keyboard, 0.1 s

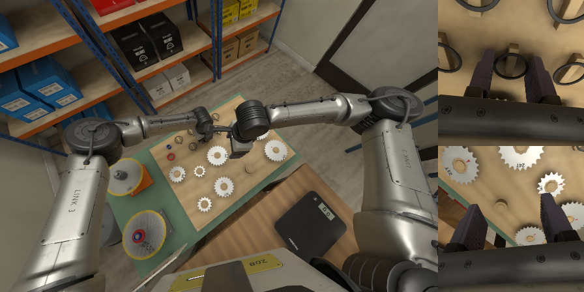R 52 486 189, -17 99 -2, -11 0 99, 68. L -67 666 303, 0 100 0, 82 0 57, 41. Base. Camera 687, 0 93 36, 100 0 0

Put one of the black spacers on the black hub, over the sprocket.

L> r6 x7
